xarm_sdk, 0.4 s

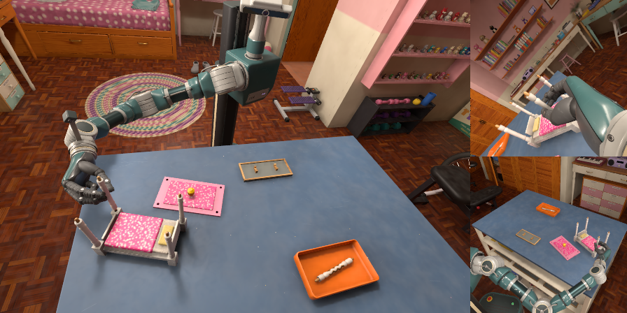R 342 -718 131, 89 45 -10, 45 -89 -2, 7, tips 15 34 124, 24 56 125, 7 57 125, -10 42 56, -22 42 51. Base. Camera 733 -696 611, -48 49 -72, 60 79 13
arm.set_servo_cartesian([341.8, -717.9, 131.4, -167.4, -84.0, 14.3])
arm.set_gripper_position(64)
arm.move_thumb(15.0, 34.4, 124.1)
arm.move_index(23.9, 56.3, 125.3)
arm.move_middle(6.6, 56.9, 125.2)
arm.move_ring(-10.4, 42.0, 56.2)
arm.move_little(-22.0, 42.0, 50.9)
base.move(0.0, 0.0, 0.0)

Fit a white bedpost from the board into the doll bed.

arm.set_servo_cartesian([342.6, -718.4, 127.4, -167.4, -84.0, 14.3])
arm.set_gripper_position(0)
arm.move_thumb(15.9, 45.4, 120.6)
arm.move_index(22.7, 51.2, 123.5)
arm.move_middle(5.8, 51.1, 122.3)
arm.move_ring(-10.6, 42.2, 56.1)
arm.move_little(-21.6, 42.0, 50.7)
